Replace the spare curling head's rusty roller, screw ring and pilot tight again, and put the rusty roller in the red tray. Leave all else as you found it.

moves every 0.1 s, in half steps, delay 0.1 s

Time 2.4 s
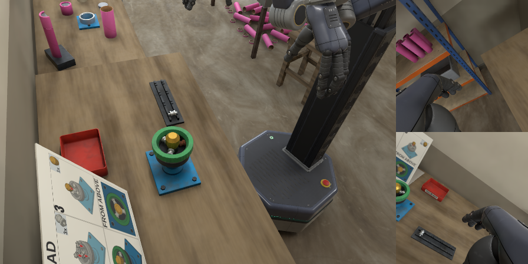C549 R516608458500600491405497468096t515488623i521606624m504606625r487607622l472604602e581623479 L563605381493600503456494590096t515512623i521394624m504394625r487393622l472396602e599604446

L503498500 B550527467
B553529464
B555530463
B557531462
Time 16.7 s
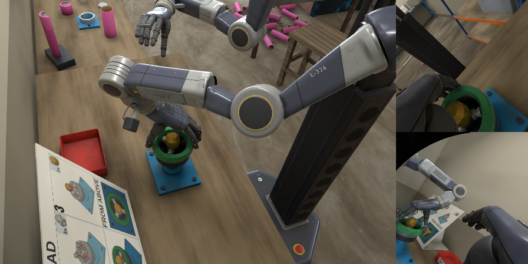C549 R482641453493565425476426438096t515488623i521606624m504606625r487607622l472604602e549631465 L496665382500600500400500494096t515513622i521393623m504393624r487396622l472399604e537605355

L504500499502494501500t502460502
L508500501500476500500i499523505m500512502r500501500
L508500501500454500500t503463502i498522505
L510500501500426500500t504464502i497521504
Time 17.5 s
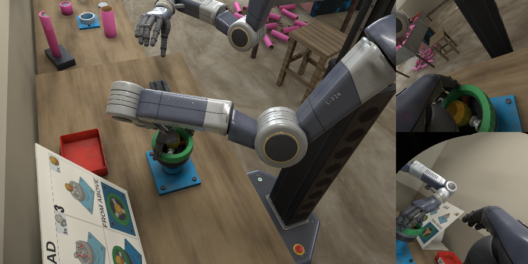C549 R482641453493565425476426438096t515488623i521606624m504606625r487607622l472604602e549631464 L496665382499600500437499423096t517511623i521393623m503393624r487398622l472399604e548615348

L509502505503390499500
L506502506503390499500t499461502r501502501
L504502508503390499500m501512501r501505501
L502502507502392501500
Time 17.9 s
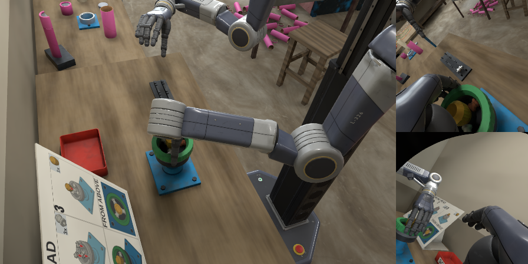C549 R482641453493565425476426438096t515488623i521606624m504606625r487607622l472604602e549631465 L497665382500600499513499401096t515511623i521392623m503393624r487396622l472399604e568627348

L502502507502392501500
L500502506502394501500
L498502506502396501500
L498502506501400503500
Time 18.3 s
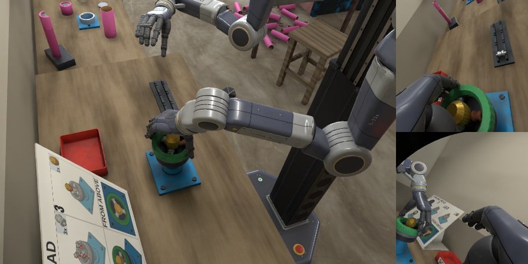C549 R482641453493565425476426438096t515488623i521606624m504606625r487607622l472604602e549631465 L497665383501600500580499440096t515511623i521392623m504393624r487397622l472399604e588632355

L497502503501406503500
L497502503499410502500t500462502r501504501
L497502501499410502500
L496502501499408502500
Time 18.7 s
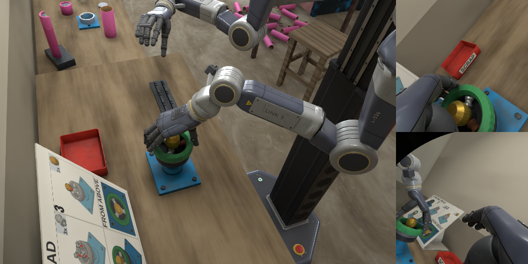C549 R482641453493565425476426438096t515488623i521606624m504606625r487607622l472604602e549631465 L497665384501600500600499506096t515511623i521392623m504393624r487397622l472399604e594633357

L496502499500402500500
L495502496499394502500
L496502494499390502500
L496502494500390500500
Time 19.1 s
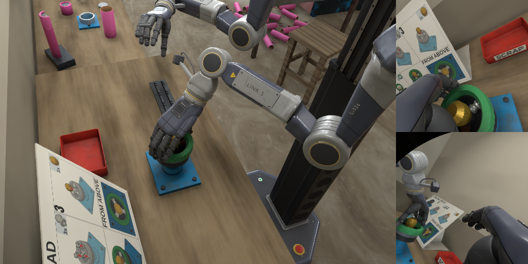C549 R482641453493565425476426438096t515488623i521606624m504606625r487607622l472604602e549631465 L496664384500600501569499572096t515511623i521392623m504393624r487397622l472399604e580631359

L498502493500390500500
L501502492498398499500
L501500492498420499500
L501500492500440500500e470476545
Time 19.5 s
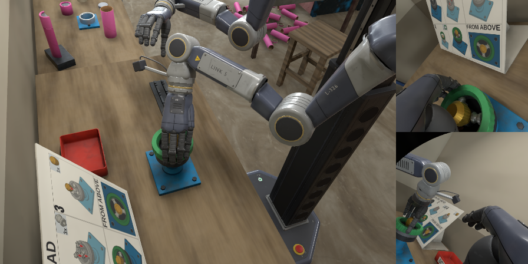C549 R482641453493565425475426438096t515488623i521606624m504606625r487607622l472604602e549631465 L495664383500600500500500600096t514511623i521392623m504393624r487397622l472399604e562624368

L502500494500460500500e489486545
L504502495498482499500t502463502i498523504r501506501
hold
hold
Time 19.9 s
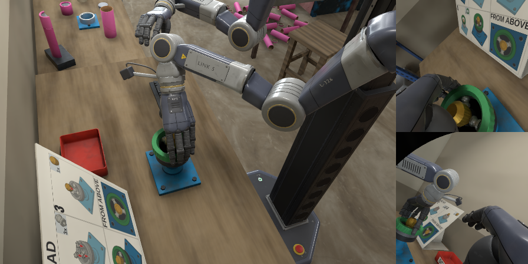C549 R482641453493565425476426438096t515488623i521606624m504606625r487607622l472604602e549632465 L495664383500600501477499597096t514511623i521393623m504393624r487397622l472399604e559621376

Lt501472503i498517504m501510501r501504501
L503500497t500491502i499505502m500503501r500501500l500499500
Lt500501500i500499500m500499500r500499500
Lt499502500i500498499m500498499r500498500l500498499
Lt499502499i500498498m500497497r500496500l500497499
L503500499500506500500t500502499i500496497m500495497r500495499l500497498
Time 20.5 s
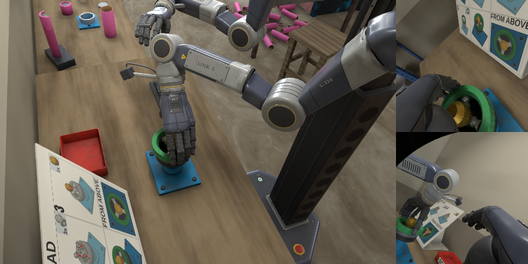C549 R482641453493565425476426438096t515488623i521606624m504606625r487607622l472604602e549632464 L495664383500600500477500597096t515515622i521391622m503391624r487396622l472398603e559621376

L504500499500524500500t500507496i500495496r500493497l501495497
L504500499500546500500t501505497i500497499m500498500
L502500501499572502500t500504497i500501501
L501500503499594502500t501500500i500502502l499496497
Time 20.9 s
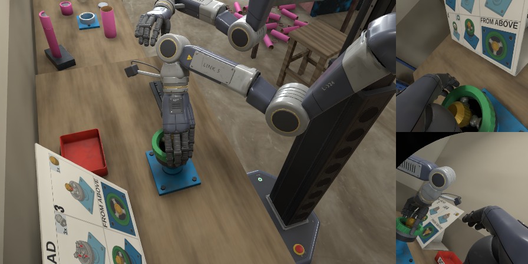C549 R482641453493565425476426438096t515488623i521606624m504606625r487607622l472604602e549632464 L495665383500600500494500600096t515521619i521386619m503387621r487389619l473394601e562624373

L505498504500606500500t500499500
L506498502500608500500t500498500l499497498
L506500502500608500500t500498501
L506500502501606503500
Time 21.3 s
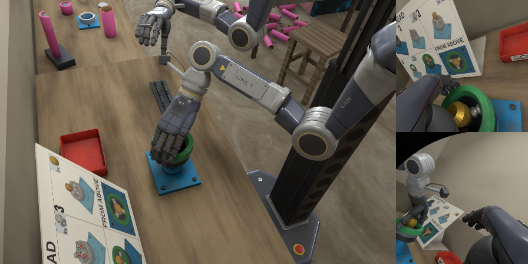C549 R482641453493565425476426438096t515488623i521606624m504606625r487607622l472604602e549632465 L495665383501600500565499576096t515520619i521388621m503387622r487387619l472392600e578631363

L506498502501600503500l500499499
L506498500501596503500
L505498497501592503500
L504498495501590503500
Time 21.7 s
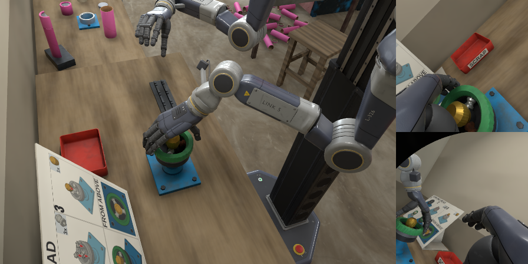C549 R482641453493565425476426438096t515488623i521606624m504606625r487607622l472604602e549632465 L496665384501600500600499510096t515519620i521388621m503387622r487387619l472390598e593633358

L503500497500590500500
L503500497500594500500
L504500495502598501500
L504498495502602501500
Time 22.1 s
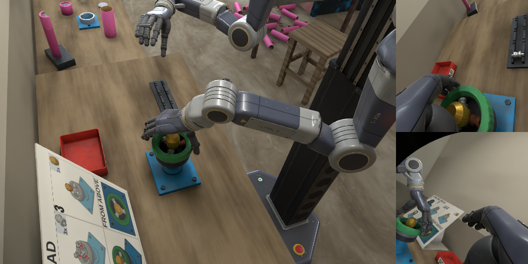C549 R482641453493565425476426438096t515488623i521606624m504606625r487607622l472604602e549632465 L497665384500600499583499444096t515519620i521388621m503387622r487387619l472390598e591633358

L504498495500606500500
L504498495501608498500
L504498495501608498500
L502498494501608498500
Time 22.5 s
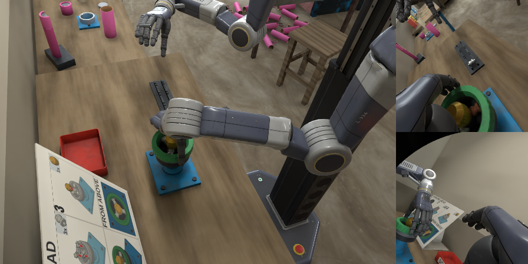C549 R482641453493565425476426438096t515488623i521606624m504606625r487607622l472604602e549632465 L497665383499600500519500402096t515519620i521388621m503387622r487387619l472390598e573629354

L501498496501608498500
L499498496500608500500
L499498496500608500500
L499498496500606500500
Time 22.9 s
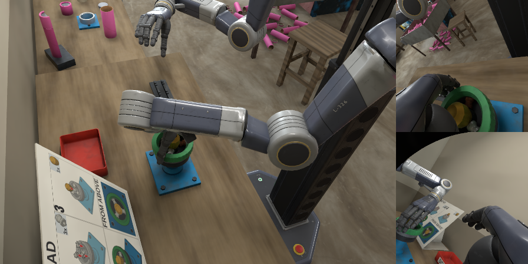C549 R482641453493565425476426438096t515488623i521606624m504606625r487607622l472604602e549632465 L497665382500600500442500419096t515519620i521388621m503387622r487387619l472390598e552619351

L499498497500602500500
L499498497500584500500
L501498498500562500500
L503498497500534500500
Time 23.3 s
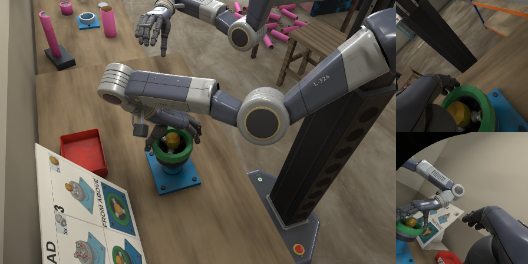C549 R482641453493565425476426438096t515488623i521606624m504606625r487607622l472604602e549632465 L496665382500600500402500479096t515519620i521388621m503387622r487387619l472390598e539607355

hold
hold
hold
L502498501t500495503i500505503m501505503r500506503l500505504
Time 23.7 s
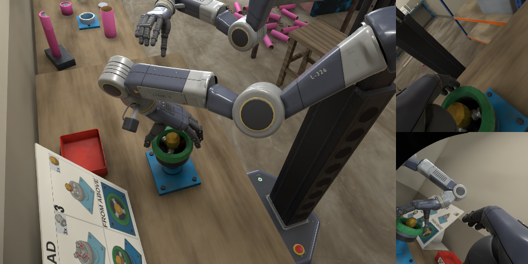C549 R482641453493565425476426438096t515488623i521606624m504606625r487607622l472604602e549632465 L496665381500600500400500494096t515519620i521388621m503387622r487387619l472390598e538606357

Lt500488505i500512505m501512504r500512503l500510507
Lt500491503i500508503m500508502r500508502l500507505
Lt500488503i500506502m500502500
L503500499499498502500t500472504i499513503m500504500
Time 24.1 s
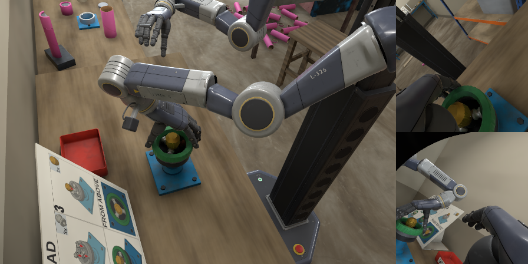C549 R482641453493565425476426438096t515488623i521606624m504606625r487607622l472604602e549632465 L496664382500600500400500494096t515515622i521393624m504394625r487397622l472398603e538606357

L503500499500494500500t500457503i499521505m500509501
L504500499500478500500t501458502i499523505m500511501
L506500500502454501500t501455503i499528506m500516502r500503500l500502501
L510500501502426501500t501459503r501508502l500504502
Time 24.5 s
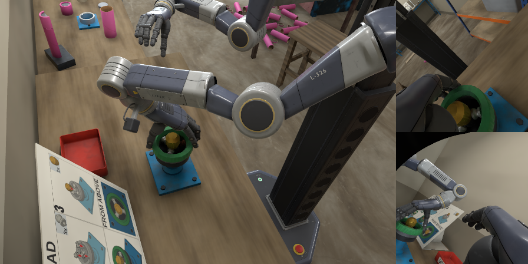C549 R482641453493565425475426438096t515488623i521606624m504606625r487607622l472604602e549632465 L496664381500600500401500486096t515510623i522392623m504393624r487396621l472397603e538606356

L509500503500404500500t500460503i498527506
L508502503500394500500m500514502r501506501
L506502502502390501500t500459504i498523505m500512501r500502500
L505502504502390501500t500454504i498526505m501513501r500503500
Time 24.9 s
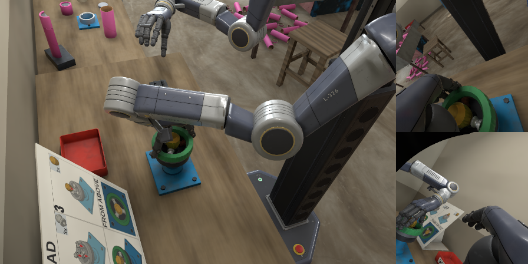C549 R482641453493565425476426438096t515488623i521606624m504606625r487607622l472604602e549632464 L497664382500600500429500429096t516513623i522393624m504395625r487399622l472401605e549616351

L505502504500390500500t500452503
L503502505500392500500r501504501
L503504505500392500500
L501504504502390501500
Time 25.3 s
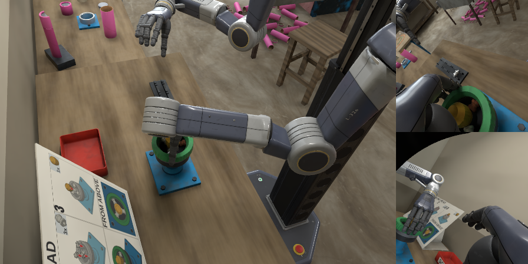C549 R482641453493565425476426438096t515488623i521606624m504606625r487607622l472604602e549632465 L497664383500600500503500400096t515513623i521394624m504395625r487399622l472401605e568627353

L501504504502390501500
L499504502500396500500
L499504502500400500500
L499504502501404503500
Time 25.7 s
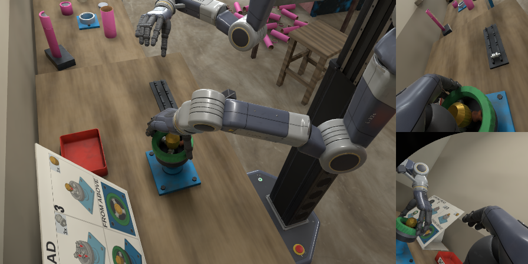C549 R482641453493565425476426438096t515488623i521606624m504606625r487607622l472604602e549632465 L497664384501600500574499432096t515513623i522394624m504395625r487399622l472401605e587632358

L500504500501406503500
L500504500500408500500
L498504499500408500500t503453503m500514501
L498504499500404500500
